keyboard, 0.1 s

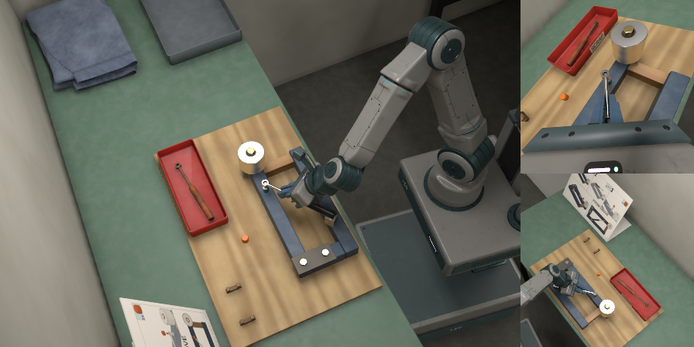R -31 1386 793, -62 74 24, 50 13 86, 7. Camera 1475, -6 85 52, 100 7 0

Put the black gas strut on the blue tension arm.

> f2 x7
